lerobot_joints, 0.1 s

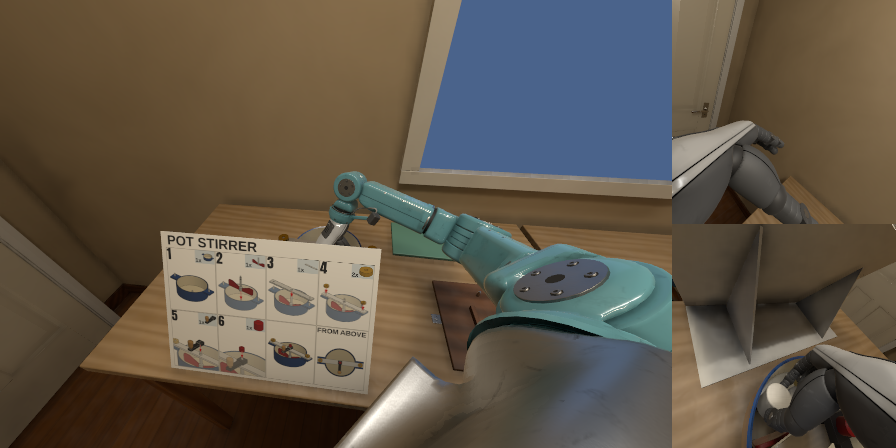R joints 41 51 -32 92 82 -92 -46, 422 -322 61, -23 -20 -95, 26 93 -26, 18, tips 16 24 124, 15 70 125, 6 44 66. L joints 80 37 -20 103 72 -83 80, 531 160 523, 18 -88 -45, -98 -18 -3, 96, tips 15 12 123, 21 -106 124, 4 -106 125. Torso joints 357. Base. Head -40 40. Camera 116 -55 553, 59 -49 -64, -64 -76 0
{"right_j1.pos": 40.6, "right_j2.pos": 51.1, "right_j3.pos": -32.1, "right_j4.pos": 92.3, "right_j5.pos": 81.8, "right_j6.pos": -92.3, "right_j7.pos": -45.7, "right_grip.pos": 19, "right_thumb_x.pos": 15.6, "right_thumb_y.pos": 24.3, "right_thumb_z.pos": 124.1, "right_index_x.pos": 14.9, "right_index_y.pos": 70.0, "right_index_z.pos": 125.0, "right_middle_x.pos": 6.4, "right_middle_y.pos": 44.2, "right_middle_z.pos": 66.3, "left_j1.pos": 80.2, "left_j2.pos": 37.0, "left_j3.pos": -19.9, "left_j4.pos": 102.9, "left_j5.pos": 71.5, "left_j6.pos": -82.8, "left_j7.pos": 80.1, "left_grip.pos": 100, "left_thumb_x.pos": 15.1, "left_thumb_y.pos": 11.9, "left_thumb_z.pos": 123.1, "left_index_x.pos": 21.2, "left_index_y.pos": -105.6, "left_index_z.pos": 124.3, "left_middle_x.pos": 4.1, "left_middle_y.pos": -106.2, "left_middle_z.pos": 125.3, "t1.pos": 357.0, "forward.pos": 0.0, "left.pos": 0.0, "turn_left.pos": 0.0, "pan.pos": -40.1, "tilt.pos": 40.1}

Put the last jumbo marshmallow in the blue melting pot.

{"right_j1.pos": 39.0, "right_j2.pos": 50.4, "right_j3.pos": -32.9, "right_j4.pos": 91.0, "right_j5.pos": 80.2, "right_j6.pos": -90.1, "right_j7.pos": -47.7, "right_grip.pos": 3, "right_thumb_x.pos": 15.2, "right_thumb_y.pos": 27.8, "right_thumb_z.pos": 123.6, "right_index_x.pos": 15.2, "right_index_y.pos": 65.7, "right_index_z.pos": 124.4, "right_middle_x.pos": 6.4, "right_middle_y.pos": 44.3, "right_middle_z.pos": 66.2, "left_j1.pos": 80.2, "left_j2.pos": 37.0, "left_j3.pos": -19.9, "left_j4.pos": 102.9, "left_j5.pos": 71.5, "left_j6.pos": -82.8, "left_j7.pos": 80.2, "left_grip.pos": 100, "left_thumb_x.pos": 15.1, "left_thumb_y.pos": 11.9, "left_thumb_z.pos": 123.1, "left_index_x.pos": 21.2, "left_index_y.pos": -105.6, "left_index_z.pos": 124.3, "left_middle_x.pos": 4.1, "left_middle_y.pos": -106.1, "left_middle_z.pos": 125.3, "t1.pos": 357.1, "forward.pos": 0.0, "left.pos": 0.0, "turn_left.pos": 0.0, "pan.pos": -40.1, "tilt.pos": 40.1}
